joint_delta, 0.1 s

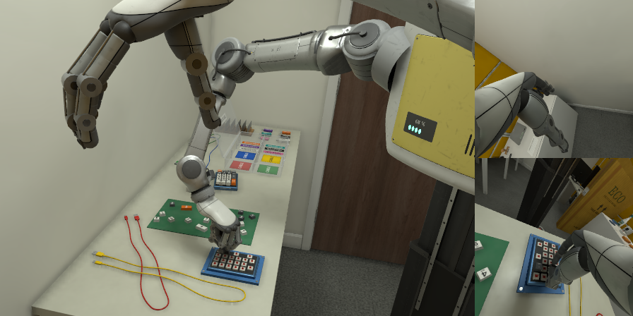R joints 41 75 -99 89 -47 44 47, 353 -381 53, 1 -1 -100, -47 88 -1, 1, tips 18 39 123, 19 64 124, 7 48 68, -11 46 60. L joints 90 42 -59 107 64 -97 78, 674 35 576, 0 0 -100, -100 0 0, 104, tips 9 10 133, 25 -112 135, 6 -113 135, -11 -113 131. Torso joints 882. Base. Camera 784 388 697, -47 -79 -39, -87 48 7

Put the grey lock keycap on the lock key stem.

R555446474475430562487499t500508497i501494497m500500500r500501500 L500500500501500500501500 B500500500
